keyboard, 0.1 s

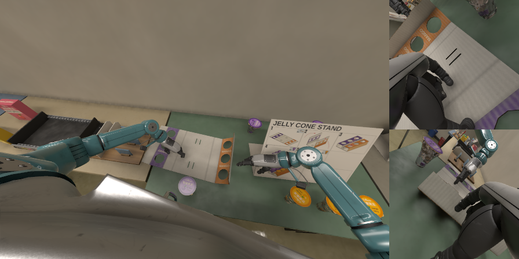R 250 583 213, -22 97 6, -94 -23 27, 60, tips 15 -4 124, 15 98 125, 6 44 74. L -106 656 315, 1 100 1, -96 0 29, 41, tips 15 -8 118, 15 -86 118, 6 -43 74. Base. Head 19 53. Camera 666, 0 80 60, 100 0 0

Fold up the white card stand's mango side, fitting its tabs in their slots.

R> d1 f5 x1
